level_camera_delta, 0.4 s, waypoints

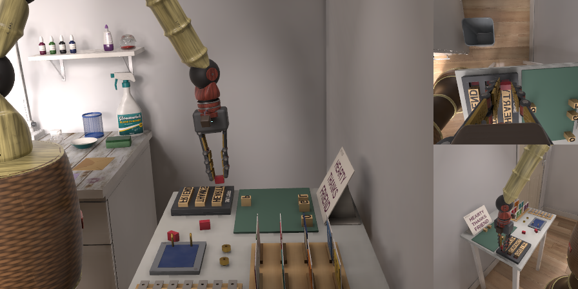R -24 478 1453, 8 100 0, 99 -8 -10, 26. Base. Camera 550, -2 27 96, 100 6 0

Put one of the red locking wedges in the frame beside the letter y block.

R501512499500500500498 B500500500
